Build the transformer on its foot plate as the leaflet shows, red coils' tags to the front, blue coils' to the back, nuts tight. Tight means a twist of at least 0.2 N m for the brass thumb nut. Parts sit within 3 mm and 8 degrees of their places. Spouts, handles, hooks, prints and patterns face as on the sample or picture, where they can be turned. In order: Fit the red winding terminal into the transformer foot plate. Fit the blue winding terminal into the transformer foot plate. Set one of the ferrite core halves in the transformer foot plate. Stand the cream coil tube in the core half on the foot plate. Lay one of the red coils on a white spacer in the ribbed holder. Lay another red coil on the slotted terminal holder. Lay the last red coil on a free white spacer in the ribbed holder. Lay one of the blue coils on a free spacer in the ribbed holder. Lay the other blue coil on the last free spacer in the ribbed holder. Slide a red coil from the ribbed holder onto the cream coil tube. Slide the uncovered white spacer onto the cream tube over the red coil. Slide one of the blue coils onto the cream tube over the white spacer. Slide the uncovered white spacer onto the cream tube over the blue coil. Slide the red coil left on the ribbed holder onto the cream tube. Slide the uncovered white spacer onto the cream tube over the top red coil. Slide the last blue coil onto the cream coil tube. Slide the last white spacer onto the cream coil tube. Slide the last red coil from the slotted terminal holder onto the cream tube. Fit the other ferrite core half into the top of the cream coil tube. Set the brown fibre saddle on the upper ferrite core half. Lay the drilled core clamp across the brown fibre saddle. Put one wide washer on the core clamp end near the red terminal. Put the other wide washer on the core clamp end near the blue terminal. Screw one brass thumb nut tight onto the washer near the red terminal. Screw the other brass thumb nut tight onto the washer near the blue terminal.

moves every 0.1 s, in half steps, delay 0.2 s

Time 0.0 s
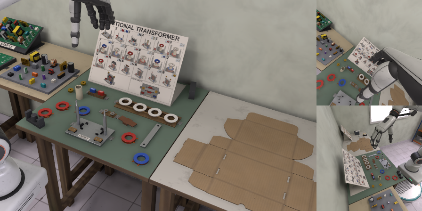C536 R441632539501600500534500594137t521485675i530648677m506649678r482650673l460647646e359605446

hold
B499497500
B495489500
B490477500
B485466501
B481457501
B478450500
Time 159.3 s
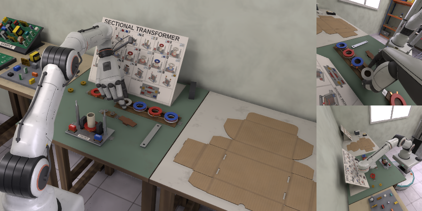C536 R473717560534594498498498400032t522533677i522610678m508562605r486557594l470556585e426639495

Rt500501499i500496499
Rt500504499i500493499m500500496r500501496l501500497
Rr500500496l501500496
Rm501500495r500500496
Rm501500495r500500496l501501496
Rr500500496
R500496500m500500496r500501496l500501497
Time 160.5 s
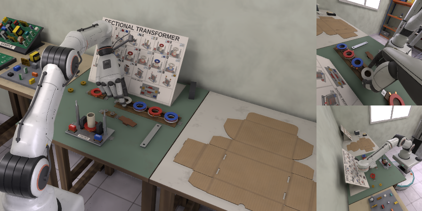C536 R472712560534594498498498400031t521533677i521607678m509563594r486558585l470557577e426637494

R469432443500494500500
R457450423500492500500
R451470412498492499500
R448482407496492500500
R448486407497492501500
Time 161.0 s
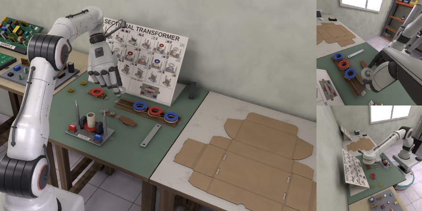C536 R464695547535594502505500400030t521534676i521607678m509563594r486559584l470558576e419617476

R446488406497492501500
R447488404497492501500
R449492409497492501500
R455500418497492501500
R469520443
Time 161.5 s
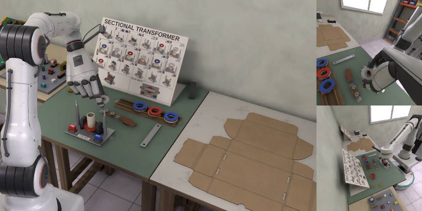C536 R450691523535593505514500401030t521534676i521607678m509563594r486559584l470558576e413603450

R486536471496500500500
R495534490
R499520497
R501508498
hold
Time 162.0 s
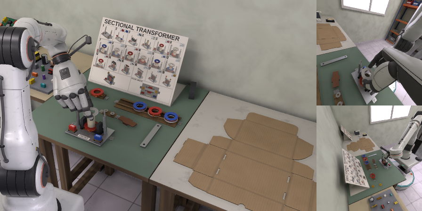C536 R444697513536593505517499402030t521534676i521607678m509563594r486559584l470558576e412602446

hold
hold
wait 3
R501504503501498503500
R500508506503498503500
hold
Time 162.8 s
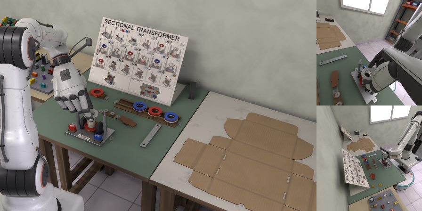C536 R444698513534594505518499402030t521534676i521607678m509563594r486559584l470558576e412602446

R500500500502500501500t501505499
hold
hold
hold
hold
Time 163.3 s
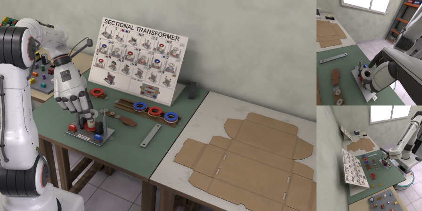C536 R444699514533594506518500402030t522534676i521607678m509563594r486559584l470558576e412602446

hold
R501500498
R501504498499500497500
R501506498
R501510498
R501516498
R501522498
R501528498
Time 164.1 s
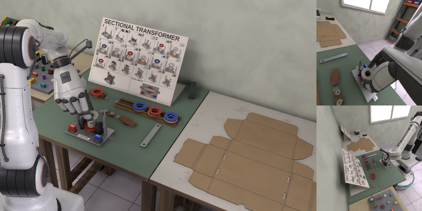C536 R444702514535594506518499402030t522534676i521607678m509563594r486559584l470558576e412602448

R501530498
R501532498
R501528498
R501520498
R500512500
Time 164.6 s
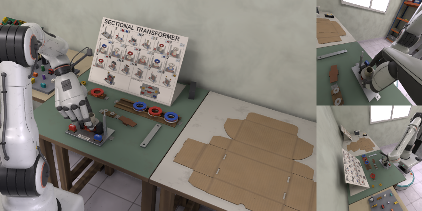C536 R444710514535594506518499402030t522534676i521607678m509563594r486559584l470558576e411604451

hold
R501500498
hold
hold
Rt501503500i500497500
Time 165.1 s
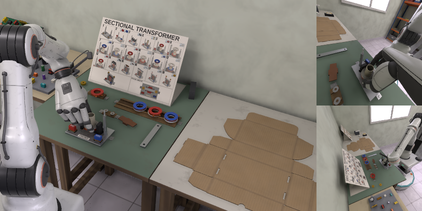C536 R444712514535594506518500402030t522534676i521607678m509563594r486559584l470558576e411604452

Rt500501500i500499500
Rt500499500i500501500
Rt500499500i500501500
Rt500498500i500502500
Rt500498500i500502500
Rt500498500i500502500
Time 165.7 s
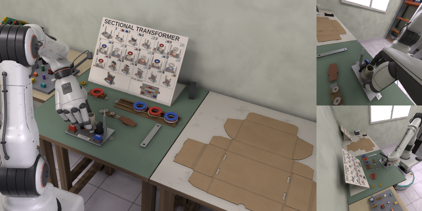C536 R444712514535594506518500402034t522531677i521610678m509563594r486559584l470558576e411604452

Rt500494500i500501500m500499505r500499503l500499502
R501498498i500498500m500499508l500498506
R501486498m500500508
R501474498t500498500m499500506r500500503l501499505
R500462500r500500503
R500458500m500500502r500500503l501500502
R501466498m500500501r500500503
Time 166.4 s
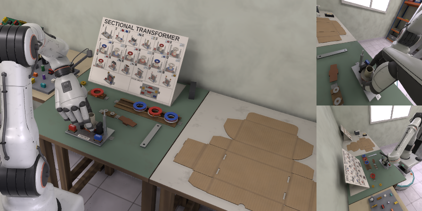C536 R443708514534594506518500402039t522525677i521609678m509562604r486558588l469555583e412603450

R501478498r500500503
R503486499l500500501
R501490498r500499502
hold
hold
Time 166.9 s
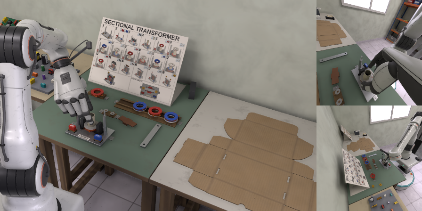C536 R444701514534594506518500402039t522525677i521609678m509562605r486558593l469555585e412602447

Rl501500500
hold
R503496499
R502480501
R502466505500498500500t499498500i500501500
R511462526499486504500
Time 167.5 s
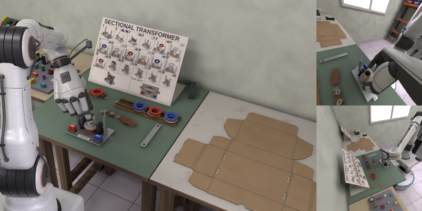C536 R444699514534594506518500402039t522525677i521609678m509562605r486557594l470555585e412602447

R521468551497476507500t500498500
R528484567496472509500i500501500
R531498574496468511500
R532506572496466511500
R534506567496464509500
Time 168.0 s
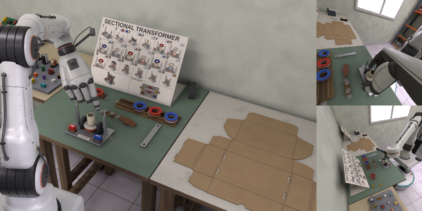C536 R449693528525596509538499408041t521523677i521610678m509562605r486557594l470555585e413604452

R535504554496464509500
R537504542496464509500
R542504531495464507500
R544504524495466507500
R547504516495466509500
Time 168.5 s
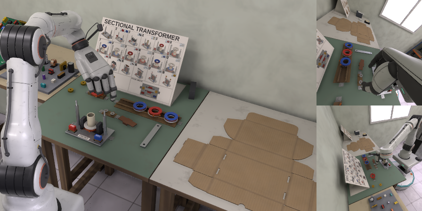C536 R458695543513599509567498426042t521523677i521610678m509562605r486557594l470555585e415607459

R548506510493466508500
R549504502492466505500
R551504496492466503500
R552504494492466503500
R550506492490466505500
